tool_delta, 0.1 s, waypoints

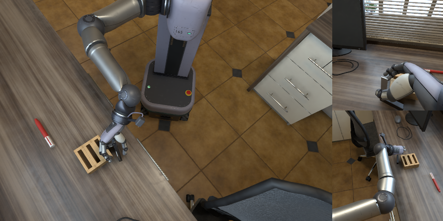R -90 657 123, 27 73 -63, -92 0 -40, 34, tips 13 16 105, 20 64 106, 5 61 106, -8 34 55. Camera 1086, 10 91 40, 99 -11 0

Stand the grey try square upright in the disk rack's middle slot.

R497500502500499500490t500506500i500495500m500495500r500500499
